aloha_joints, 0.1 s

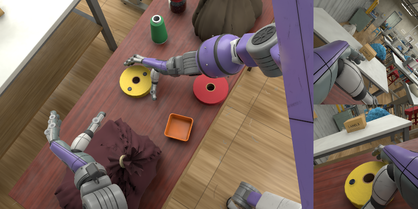R joints 61 32 -84 41 -135 -21 -93, 585 -212 27, 30 72 -62, 93 -36 4, 96, tips 15 -36 107, 21 130 107, 4 130 108, -13 131 104. L joints 35 26 -33 117 1 -40 113, 541 20 325, 46 -85 -25, -87 -49 8, 96, tips 15 12 123, 21 -106 124, 4 -106 125, -13 -107 122. Torso joints 459. Camera 214 64 941, 28 -25 -93, -84 -54 -11
[0.617, 0.448, -0.571, 2.039, 0.022, -0.696, 1.971, 1.00, 0.015, 0.012, 0.123, 0.021, -0.106, 0.124, 0.004, -0.106, 0.125, -0.013, -0.107, 0.122, 1.070, 0.565, -1.465, 0.709, -2.363, -0.362, -1.632, 1.00, 0.015, -0.036, 0.107, 0.021, 0.130, 0.107, 0.004, 0.130, 0.108, -0.013, 0.131, 0.104, 0.459]

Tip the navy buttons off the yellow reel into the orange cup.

[0.617, 0.449, -0.571, 2.038, 0.022, -0.695, 1.971, 1.00, 0.015, 0.012, 0.123, 0.021, -0.106, 0.124, 0.004, -0.106, 0.125, -0.013, -0.107, 0.122, 1.079, 0.532, -1.483, 0.663, -2.369, -0.368, -1.614, 1.00, 0.014, -0.036, 0.107, 0.021, 0.130, 0.108, 0.004, 0.130, 0.108, -0.013, 0.130, 0.105, 0.459]
